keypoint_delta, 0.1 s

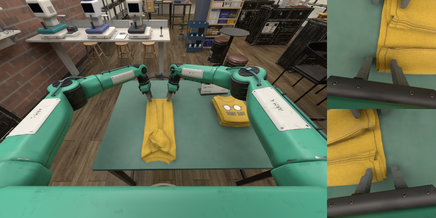R 33 554 589, -24 96 -14, -1 14 99, 41. L -92 554 586, 24 96 -14, -1 -14 -99, 41. Base. Head 0 49. Camera 577, 0 75 66, 100 0 0

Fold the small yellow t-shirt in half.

R500503499 L501503499 B500500500
